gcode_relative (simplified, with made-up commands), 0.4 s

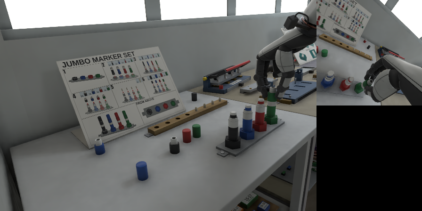R 501 -23 958, 0 0 -100, 100 -9 0, 16, tips 17 48 175, 33 84 177, 8 86 177, -14 61 79, -31 59 72. Base. Camera 60 553 1167, 87 -37 -32, -42 -90 -10

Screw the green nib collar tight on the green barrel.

G91 G1 X-0.2 Y0.8 Z-0.2 A-0.3 B0.2 C-17.0 S0.5
M100 (thumb) 1.0 0.4 -0.3
